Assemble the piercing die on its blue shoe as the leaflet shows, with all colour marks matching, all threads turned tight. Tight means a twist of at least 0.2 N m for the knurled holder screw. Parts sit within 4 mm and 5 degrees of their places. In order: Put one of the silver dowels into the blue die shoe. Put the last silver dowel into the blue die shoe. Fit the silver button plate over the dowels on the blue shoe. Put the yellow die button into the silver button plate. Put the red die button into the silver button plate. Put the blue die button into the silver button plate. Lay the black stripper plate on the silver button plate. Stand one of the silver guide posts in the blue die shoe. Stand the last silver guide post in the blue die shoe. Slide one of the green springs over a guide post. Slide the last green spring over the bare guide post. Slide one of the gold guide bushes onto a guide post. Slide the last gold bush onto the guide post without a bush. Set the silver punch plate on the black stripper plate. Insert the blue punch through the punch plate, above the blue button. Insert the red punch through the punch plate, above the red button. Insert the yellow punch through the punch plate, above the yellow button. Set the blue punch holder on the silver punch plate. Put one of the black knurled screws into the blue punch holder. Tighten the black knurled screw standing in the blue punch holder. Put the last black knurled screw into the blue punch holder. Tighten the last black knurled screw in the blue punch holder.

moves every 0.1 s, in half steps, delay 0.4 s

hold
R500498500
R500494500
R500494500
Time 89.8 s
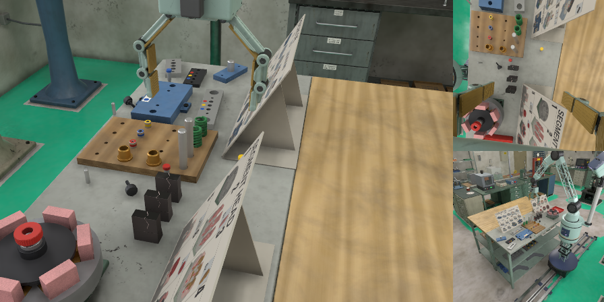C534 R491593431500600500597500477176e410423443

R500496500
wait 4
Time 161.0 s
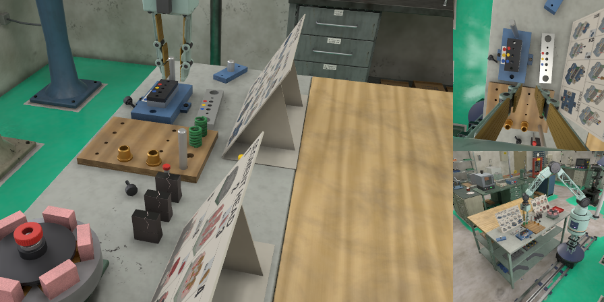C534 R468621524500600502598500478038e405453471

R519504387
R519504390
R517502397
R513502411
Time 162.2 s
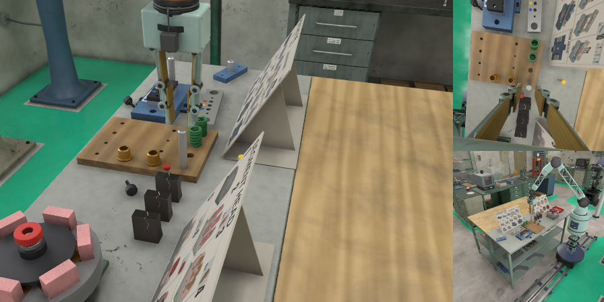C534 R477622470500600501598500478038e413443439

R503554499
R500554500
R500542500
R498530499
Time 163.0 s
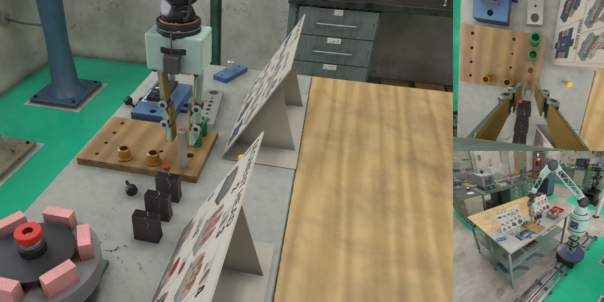C534 R477635470500600500598500478038e420450443

hold
hold
hold
hold
hold
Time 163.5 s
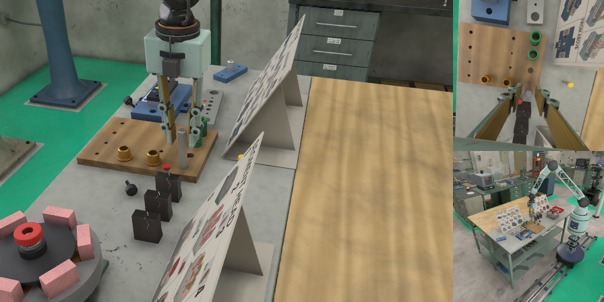C534 R477636470500600500598500478038e421451444

hold
hold
R500474500
R499450502
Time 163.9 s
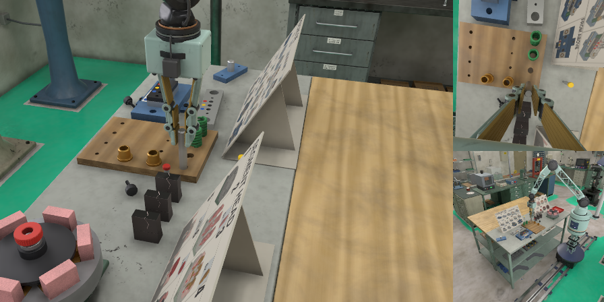C534 R477636470500600500598500478019e421451444

R494430510
R491432525
R479452553
R466474580
R460494598
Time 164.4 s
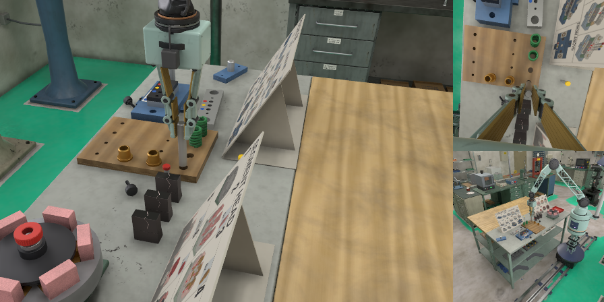C534 R477629471500600501597500478019e418448442

R457496603
R457498603502500501500
R457500603
R455500602
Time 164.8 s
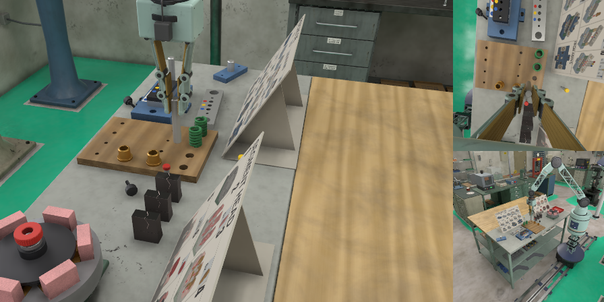C534 R472621483500600500597500478019e410443446

R457500603
R457504603
R458512601
R462518587
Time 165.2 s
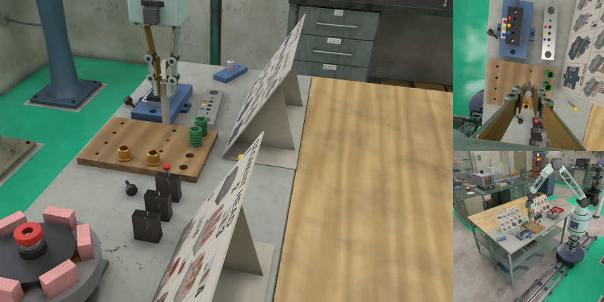C534 R463621505500600498597500478019e404445459

R470522571
R481524545
R492524521
R500514504
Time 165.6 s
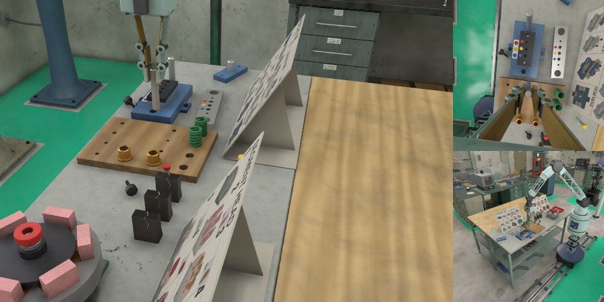C534 R454623527500600498597500477019e398448472

hold
hold
hold
R500508500
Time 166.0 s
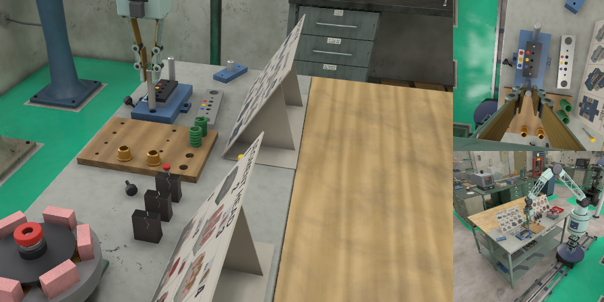C534 R450628535500600499597500478019e397453480

R500518500
R500528500
R500530500
R500528500
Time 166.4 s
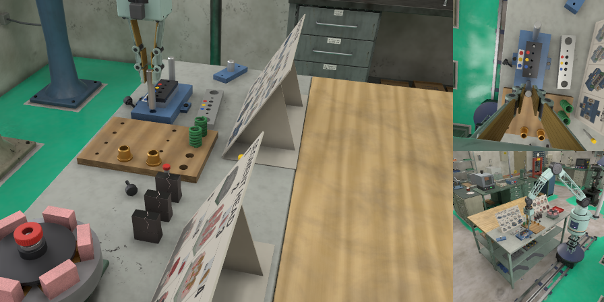C534 R450628535500600500597500478019e398454480

R500524500
R500512500
hold
hold
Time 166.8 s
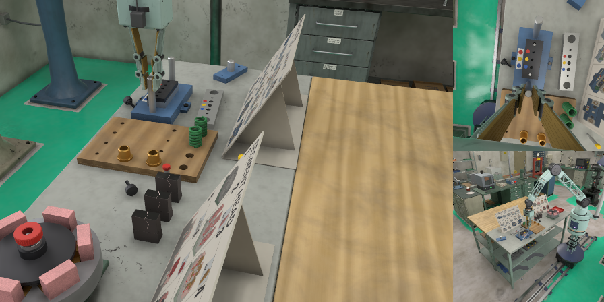C534 R450634535500600500597500478019e399456482

R500504500500500500515
hold
hold
hold
hold
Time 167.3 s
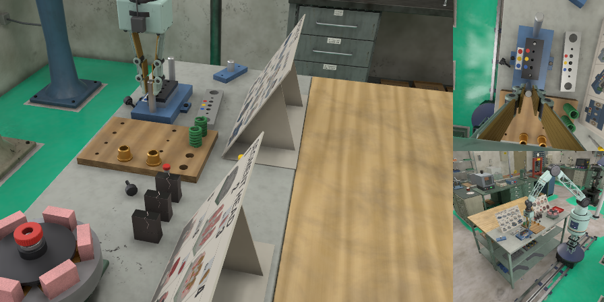C534 R450636535500600500597500478019e400458483

hold
hold
hold
R500478500
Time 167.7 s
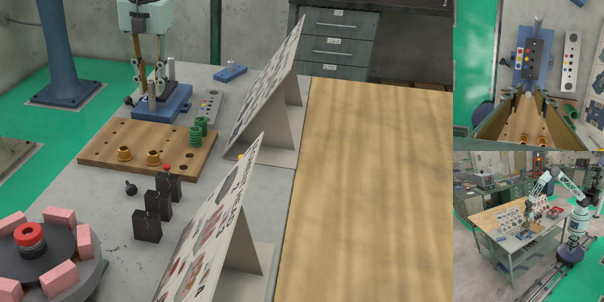C534 R450637535500600500597500478034e401458483

R501452498
R502430497
R507430493500500500516
R520452475
R537478455
R555506438
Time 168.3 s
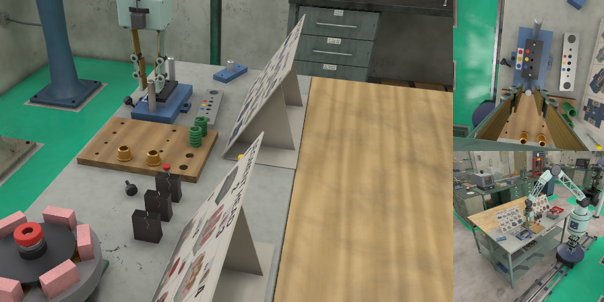C534 R450632535500600500597500478034e399455481

R564522427
R566532421
R566536421
R565538423
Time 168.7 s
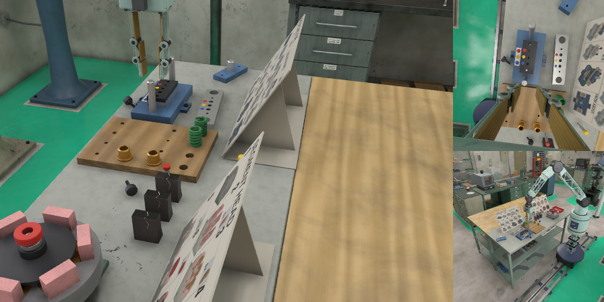C534 R456622528500600500597500478050e400449472

R564538424
R559534431
R549528441
R535520458
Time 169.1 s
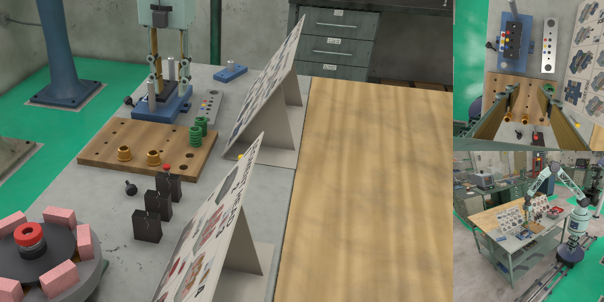C534 R468627514499600501597501478050e409452466

R520510475
R509504489
hold
hold
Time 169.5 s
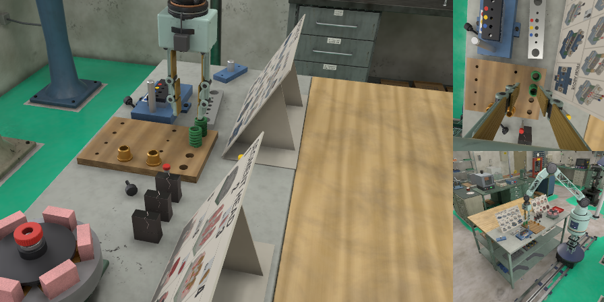C534 R480634499499600501597502478050e419458459

hold
R500516500
R500532500
R500544500
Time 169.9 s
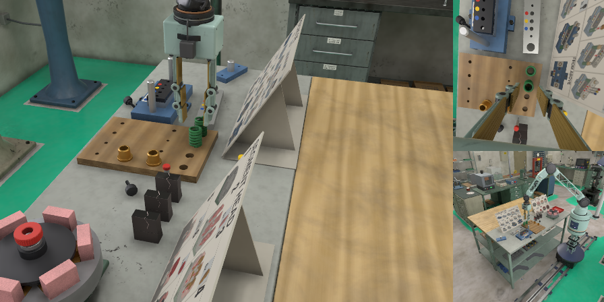C534 R483636496499600500597501478050e421458458

R500542500
R500534500
R500524500
R500510500
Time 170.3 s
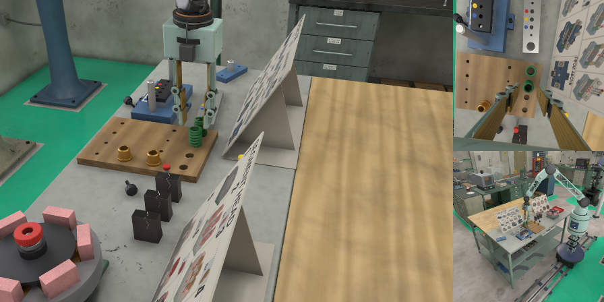C534 R483639496500600500597500478050e422460459

hold
hold
R500500500500500500472
hold
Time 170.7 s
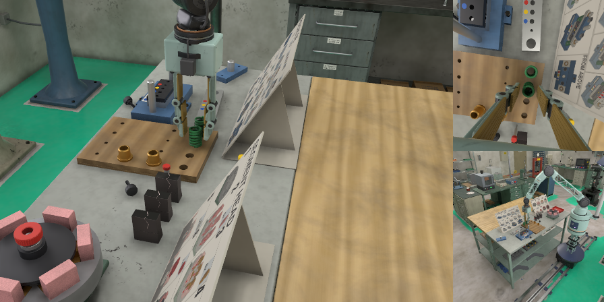C534 R483647496499600500597500478050e426465461

hold
hold
hold
hold
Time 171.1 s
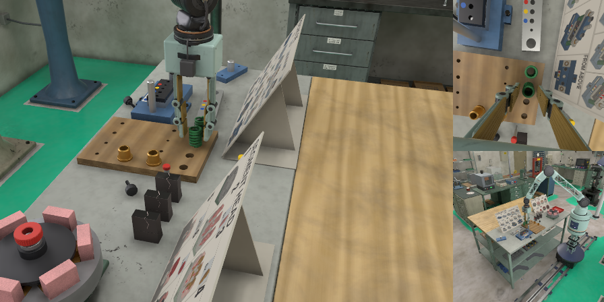C534 R483647496500600500597500478044e426465461

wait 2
R500476500
R499450502
R497428505
R496426514
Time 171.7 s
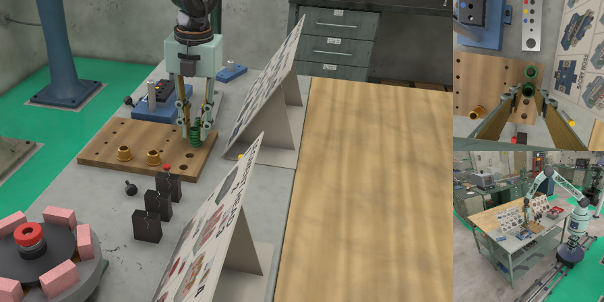C534 R483647496500600500597500478033e426465461

R489440540
R481458568
R476476588
R472480598
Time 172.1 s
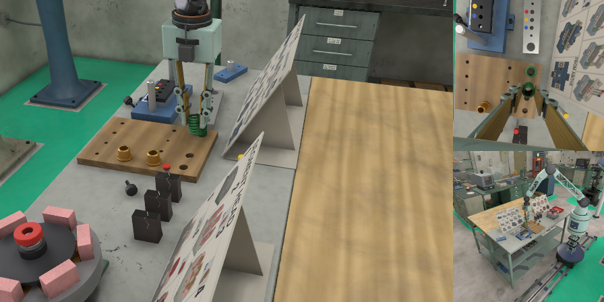C534 R483636496501600500597500478033e422460459

R472482602
R471482604
R471482604
R472482602
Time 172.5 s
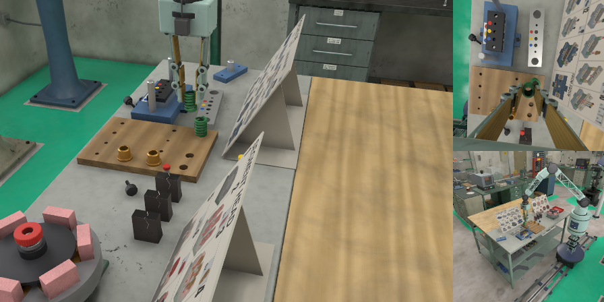C534 R479628511500600499597500477033e415456464

R472482602
R470482601
R472482602
R472482602
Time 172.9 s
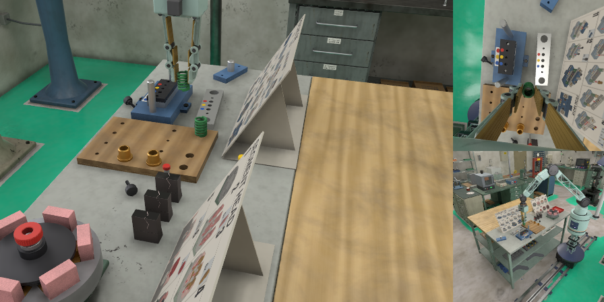C534 R473624533500600499597500478033e409459475

R472484602
R472484598
R477486582
R481494564
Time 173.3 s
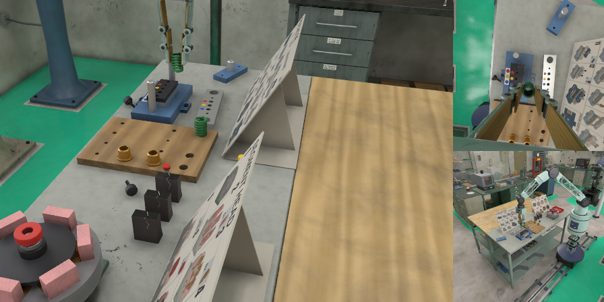C534 R467620555500600499597500478033e403463486

R490504539
R494514517
R500512504
hold
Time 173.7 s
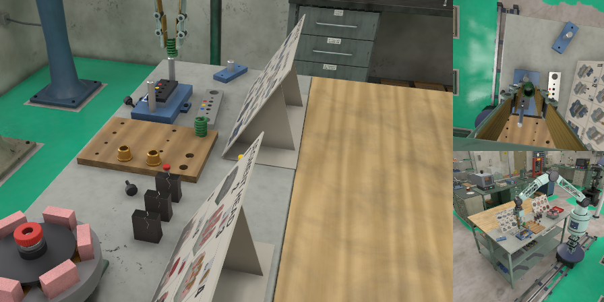C534 R461617574500600498597500478033e399469496

hold
hold
R500510500
R500520500
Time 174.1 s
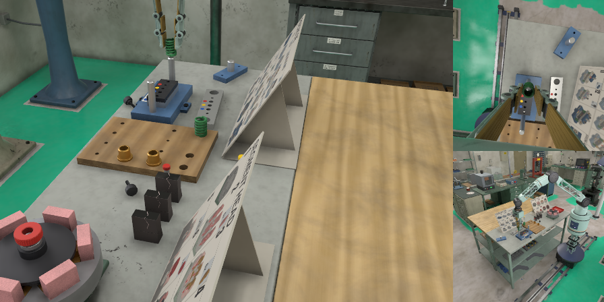C534 R460619578500600500597500478033e398472499

R500528500
R500530500
R498534499
R498542499
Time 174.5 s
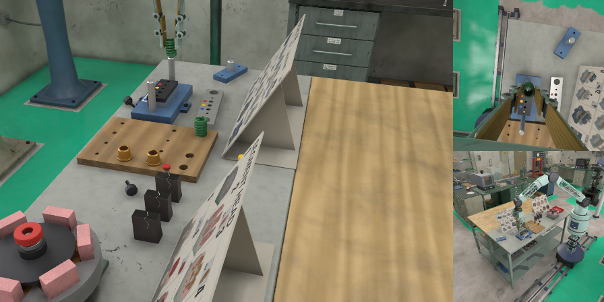C534 R460620578500600500597500478033e398472499

R500542500
R500542500
R500540500
R500542500
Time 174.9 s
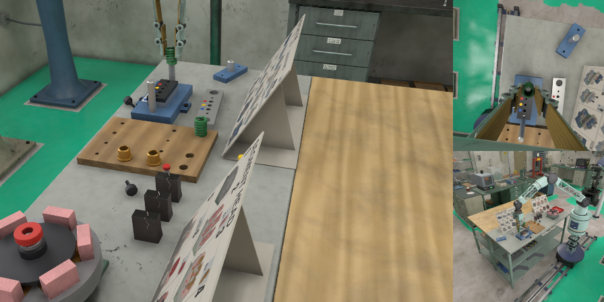C534 R460627578499600500597500478033e400475501

R500540500
R500538500
R500534500
R500530500
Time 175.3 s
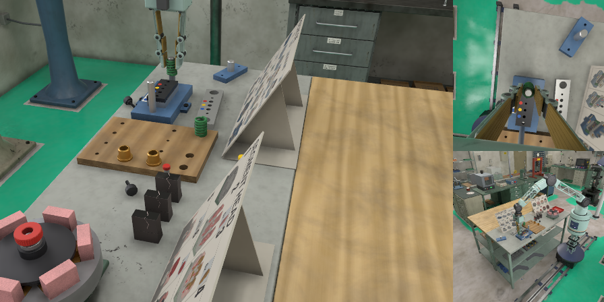C534 R460636578499600500597500478033e401480503

R500516500
hold
hold
R500504500500500500512
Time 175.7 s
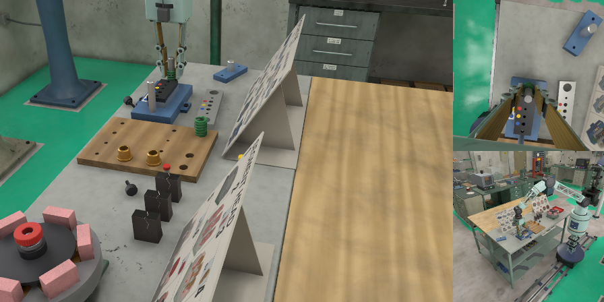C534 R460644578499600500597500478033e403485505

hold
hold
hold
hold
hold
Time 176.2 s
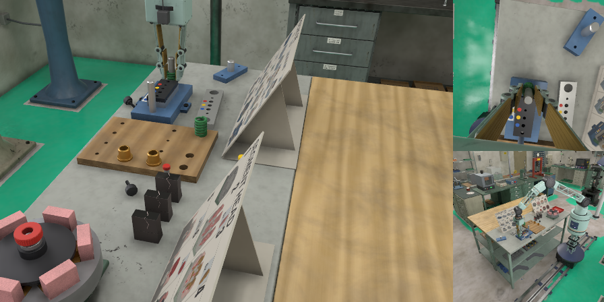C534 R460645578499600500597500478033e403486506

hold
hold
R500478500
R500454500
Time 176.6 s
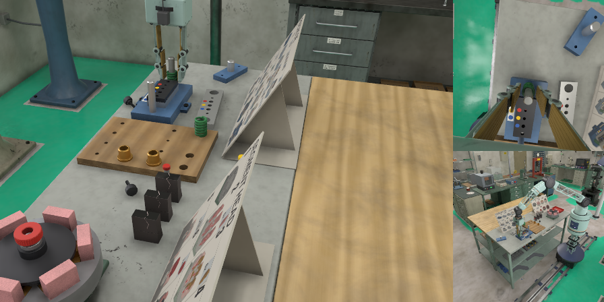C534 R460645578499600500597500478046e404486506

R500428500
R500422500
R502422497
R504430486498500499504
R514456466
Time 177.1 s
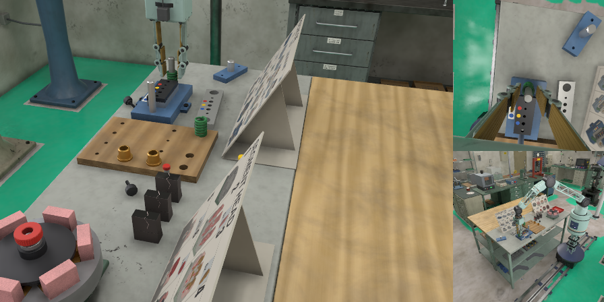C534 R460641578500600500597500478046e403483505

R522484443499500502500
R530508422
R534518411
R536520405
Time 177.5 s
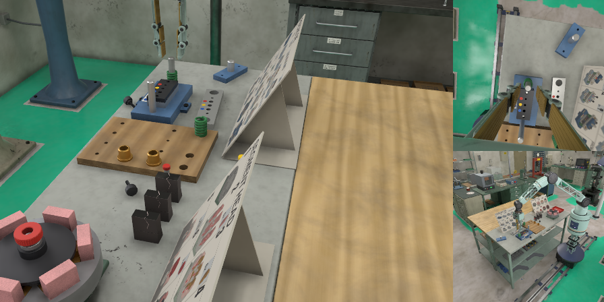C534 R461625577501600500597499478046e399474500

R537520403
R537520403
R536522405
R536522405
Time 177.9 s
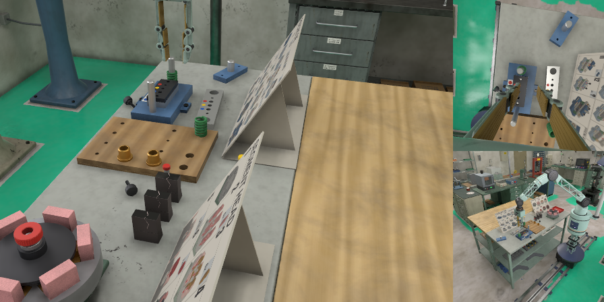C534 R466624561500600501598500478050e403468491

R537520403
R537520403
R537520407
R531520416
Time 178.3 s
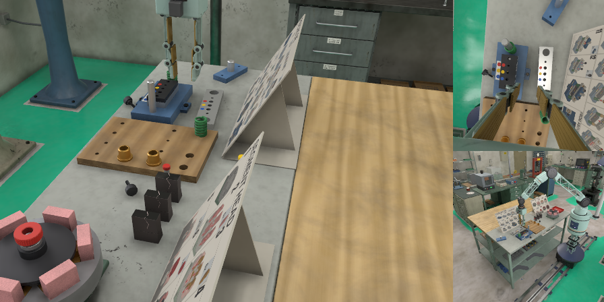C534 R474629541500600501598500478050e410465481

R527516427
R520510449
R512506470
R504504486
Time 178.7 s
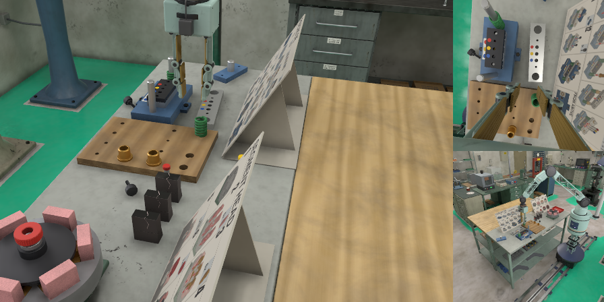C534 R482633521500600501597501478050e417463471

hold
hold
hold
R500514500
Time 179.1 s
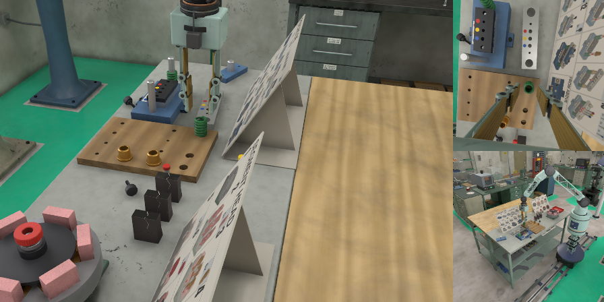C534 R486636509500600501597501478050e421463465

R500530500
R500544500
R500544500
R501536498
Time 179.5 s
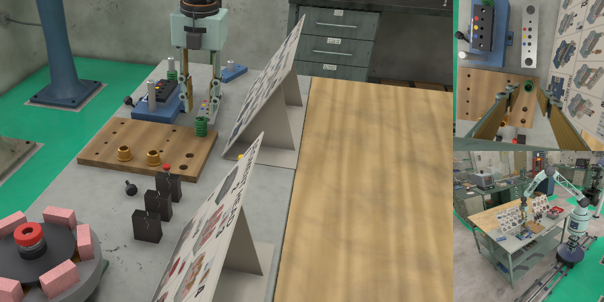C534 R486636508500600500597500478050e421463465

R501524498
R500508500
hold
hold
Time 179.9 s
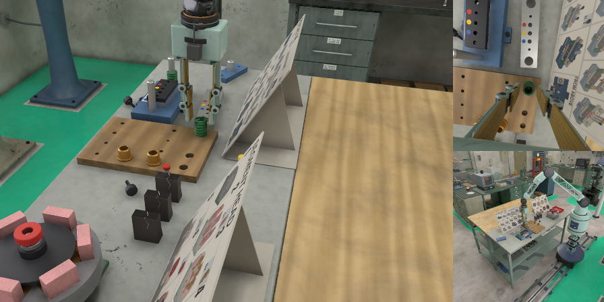C534 R486644508500600500597500478050e424468467

R500500500500500500473
hold
hold
hold
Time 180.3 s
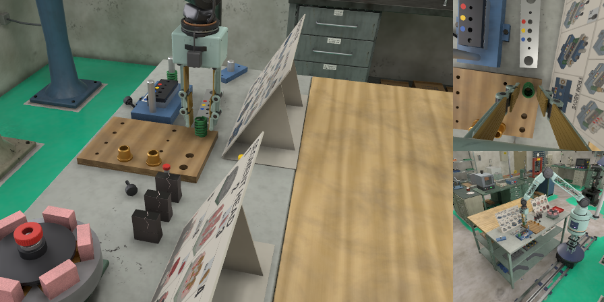C534 R486647508500600500597500478050e425470468

hold
hold
hold
hold
R495480504
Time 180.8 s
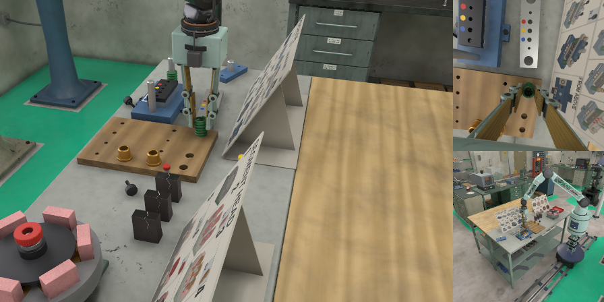C534 R486647508500600500597500478034e425470468

R486458510
R464444524
R444444541
R431446551
R427444553
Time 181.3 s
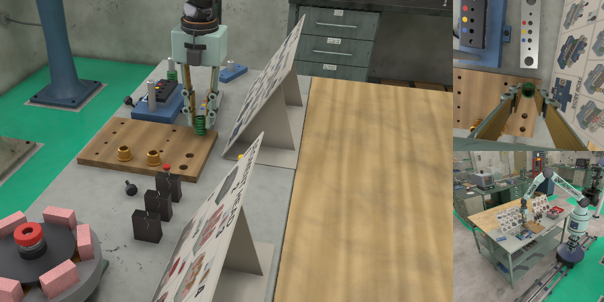C534 R485643509500600500597500478033e423467467

R427446556
R426448555
R427448553
R432450549
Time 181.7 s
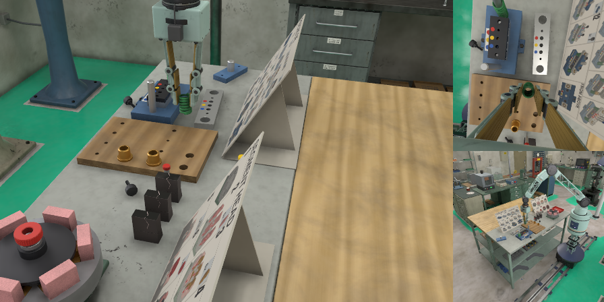C534 R474633518501600500597499478033e414460470

R444460541
R458472533501500503500
R476494520
R488508509
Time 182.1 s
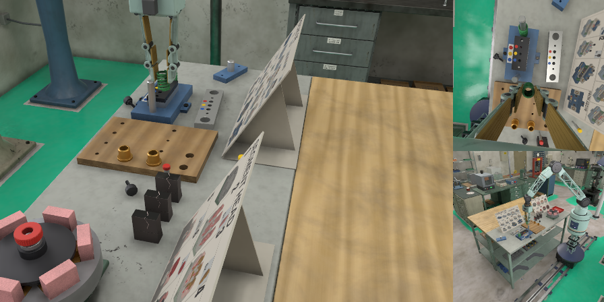C534 R456620530501600500597499478033e398449474

R498512503
R500504500
hold
hold
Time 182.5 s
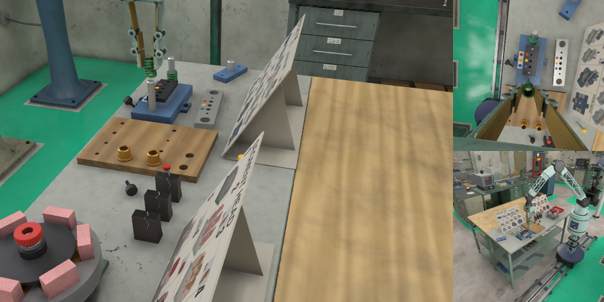C534 R450617535501600499597499478033e393447476

hold
R500508500
R500518500
R500528500
